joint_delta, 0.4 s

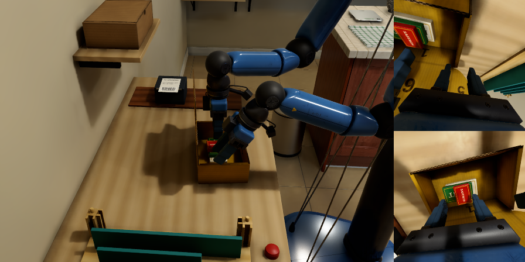R joints -22 29 74 2 -103 30, 567 -15 103, -2 2 -100, 14 99 2, 60. L joints -11 7 102 -3 -75 4, 592 127 119, 56 -6 -83, 11 99 0, 40. Torso joints 831. Base. Camera 771 907 755, -12 -81 -57, -99 15 0

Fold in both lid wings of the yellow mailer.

R587483555602430580500 L488501498493500512500
